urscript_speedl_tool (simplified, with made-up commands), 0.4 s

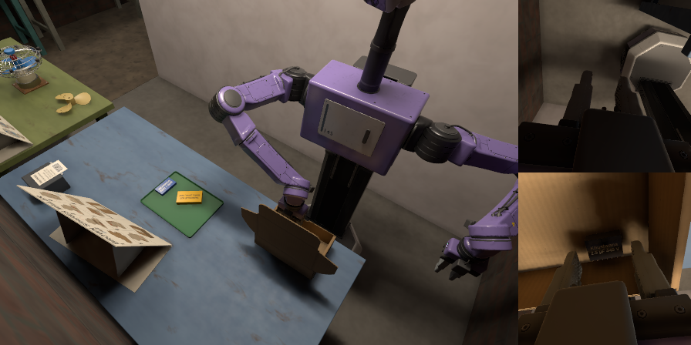R 135 965 567, 0 100 0, -82 0 57, 62. L 566 845 339, 0 100 0, -82 0 58, 30. Base. Camera 1017, 2 77 64, 100 -2 0

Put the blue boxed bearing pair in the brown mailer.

right: speedl(in_tool([0.025, 0.145, -0.139, 0.01, 0.01, 0.00]), a=5)
right: rq_move(71)
left: speedl(in_tool([0.000, 0.000, 0.000, 0.00, 0.00, 0.00]), a=5)
left: rq_move(173)
set_base([0.000, 0.000, 0.000])
